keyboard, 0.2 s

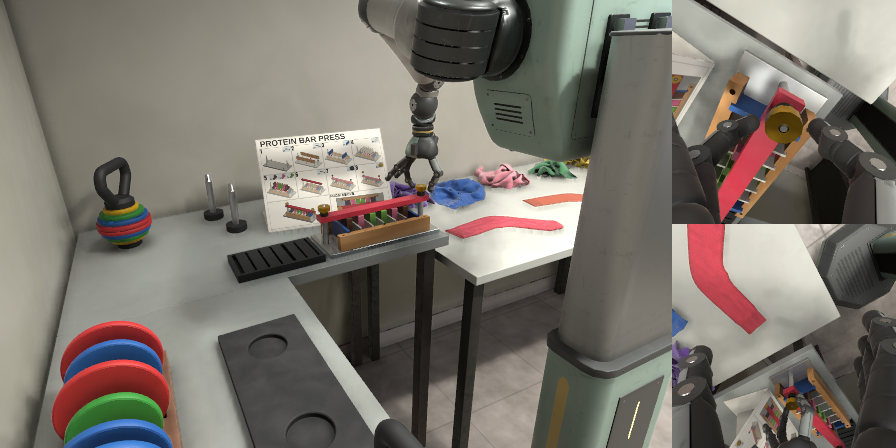R 482 287 1224, -1 100 0, -8 0 -100, 126, tips 0 -76 145, 23 74 147, 0 74 147, -23 74 147. L 233 417 1242, 0 100 0, 77 0 -64, 43, tips 0 31 145, 23 -99 132, 0 -30 146, -23 -102 129. Base. Camera 548, -2 39 92, 100 4 0

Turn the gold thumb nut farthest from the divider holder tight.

R> x1 L> d2 r1 w1 q8
